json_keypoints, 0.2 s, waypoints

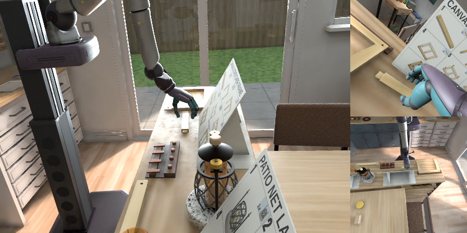R 527 -72 47, 0 0 -100, 100 -6 1, 46, tips 15 16 124, 21 77 126, 4 78 125, -13 78 121, -28 80 109. Base. Camera 518 -1178 552, -3 91 -42, 100 0 -7
{"arm": {"points": [526.6, -71.4, 166.6, 494.3, -69.9, 46.4, 560.1, -73.5, 46.8], "thumb": [15.0, 16.3, 124.2], "index": [21.1, 76.9, 125.6], "middle": [3.7, 77.7, 125.4], "ring": [-13.0, 78.5, 121.2], "little": [-27.7, 80.3, 109.3]}, "base": [0.0, 0.0, 0.000]}

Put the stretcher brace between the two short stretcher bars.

{"arm": {"points": [526.4, -70.2, 164.4, 493.9, -68.8, 44.2, 560.1, -72.4, 44.6], "thumb": [15.0, 15.8, 124.3], "middle": [3.7, 77.8, 125.4], "ring": [-13.0, 78.3, 121.2], "little": [-27.7, 80.1, 109.3]}, "base": [0.0, -0.2, 0.000]}
